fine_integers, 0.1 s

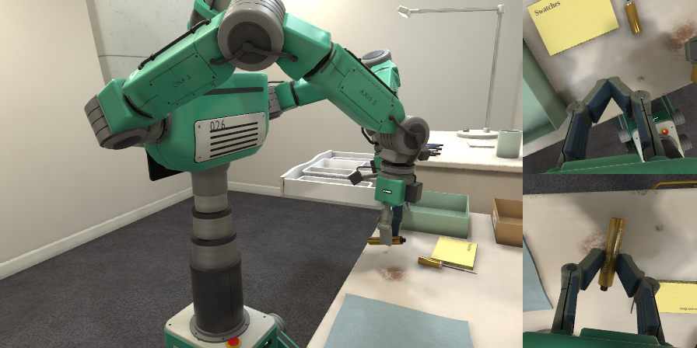R 532 -34 72, -5 -1 -100, 16 99 -2, 17. L 530 88 97, 30 -10 -95, -16 -98 6, 0. Base. Camera 700 -732 387, -55 80 -24, 83 56 -4
53168,-3395,7227,-2531,-30786,192,1721,53002,8771,9704,30126,-2347,4839,0,0,0,0

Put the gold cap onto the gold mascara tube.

53577,-4695,7325,-2007,-30987,309,0,53394,8370,9545,30161,-2099,5045,3900,9,-15,1
